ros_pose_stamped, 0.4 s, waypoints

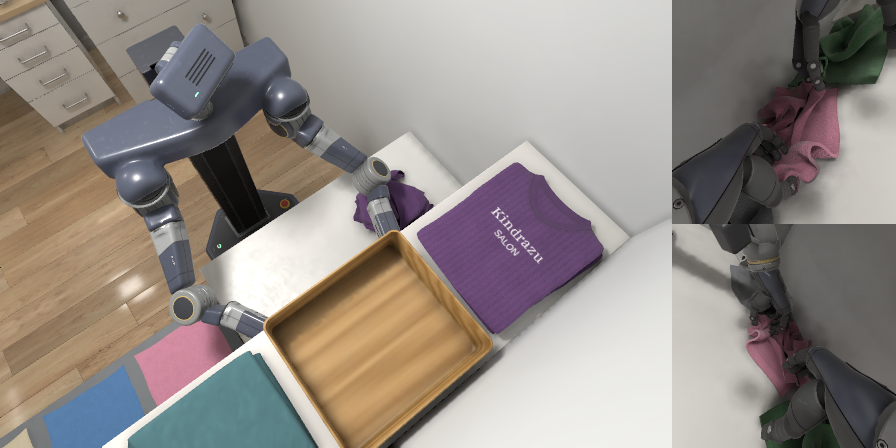R 679 -16 66, 2 2 -100, 64 76 3, 84, tips 15 -3 124, 21 96 126, 4 96 125, -13 97 122, -27 96 106. L 707 153 19, 6 -2 -100, -90 42 -6, 33, tips 16 -27 123, 21 -76 125, 4 -74 124, -12 -73 122, -28 -75 109. Base. Camera 738 -99 1286, -30 22 -93, 59 81 0
right_pose: {position: {x: 0.6790, y: -0.0162, z: 0.0660}, orientation: {x: 0.343, y: 0.939, z: 0.013, w: 0.005}}
right_gripper: {position: 0.0843}
right_thumb: {thumb_x: 0.0148, thumb_y: -0.0029, thumb_z: 0.1244}
right_index: {index_x: 0.0211, index_y: 0.0965, index_z: 0.1258}
right_middle: {middle_x: 0.0036, middle_y: 0.0963, middle_z: 0.1254}
right_ring: {ring_x: -0.0126, ring_y: 0.0971, ring_z: 0.1215}
right_little: {little_x: -0.0274, little_y: 0.0963, little_z: 0.1064}
left_pose: {position: {x: 0.7070, y: 0.1532, z: 0.0193}, orientation: {x: -0.537, y: 0.843, z: -0.024, w: 0.019}}
left_gripper: {position: 0.0333}
left_thumb: {thumb_x: 0.0156, thumb_y: -0.0267, thumb_z: 0.1230}
left_index: {index_x: 0.0211, index_y: -0.0760, index_z: 0.1249}
left_middle: {middle_x: 0.0039, middle_y: -0.0741, middle_z: 0.1243}
left_ring: {ring_x: -0.0121, ring_y: -0.0730, ring_z: 0.1217}
left_little: {little_x: -0.0276, little_y: -0.0751, little_z: 0.1093}
base: {forward: 0.0000, left: 0.0000, turn_left: 0.000}

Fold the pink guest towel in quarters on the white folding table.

right_pose: {position: {x: 0.6794, y: -0.0159, z: 0.0656}, orientation: {x: 0.343, y: 0.939, z: 0.013, w: 0.005}}
right_gripper: {position: 0.0840}
right_thumb: {thumb_x: 0.0150, thumb_y: -0.0022, thumb_z: 0.1245}
right_index: {index_x: 0.0210, index_y: 0.0958, index_z: 0.1258}
right_middle: {middle_x: 0.0037, middle_y: 0.0965, middle_z: 0.1254}
right_ring: {ring_x: -0.0125, ring_y: 0.0964, ring_z: 0.1214}
right_little: {little_x: -0.0282, little_y: 0.0974, little_z: 0.1062}
left_pose: {position: {x: 0.7051, y: 0.1547, z: 0.0132}, orientation: {x: -0.537, y: 0.843, z: -0.018, w: 0.014}}
left_gripper: {position: 0.0000}
left_thumb: {thumb_x: 0.0191, thumb_y: -0.0632, thumb_z: 0.1088}
left_index: {index_x: 0.0203, index_y: -0.0441, index_z: 0.1169}
left_middle: {middle_x: 0.0049, middle_y: -0.0550, middle_z: 0.1207}
left_ring: {ring_x: -0.0121, ring_y: -0.0622, ring_z: 0.1217}
left_little: {little_x: -0.0277, little_y: -0.0640, little_z: 0.1093}
